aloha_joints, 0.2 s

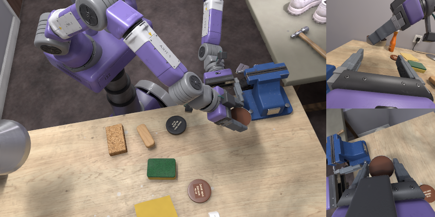R joints -27 55 -36 80 -106 -30 91, 676 -45 166, 58 41 -70, 59 -81 0, 70. L joints 40 76 46 101 115 32 -27, 607 -4 128, 71 -71 0, -71 -71 0, 94. Torso joints 287. Camera 801 -473 920, -38 36 -85, 79 60 -10
[0.699, 1.334, 0.810, 1.769, 2.012, 0.552, -0.476, 1.00, -0.463, 0.953, -0.627, 1.398, -1.859, -0.526, 1.586, 0.75, 0.287]

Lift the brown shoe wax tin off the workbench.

[0.698, 1.334, 0.810, 1.769, 2.014, 0.552, -0.478, 1.00, -0.524, 0.846, -0.612, 1.534, -1.881, -0.551, 1.499, 0.65, 0.287]
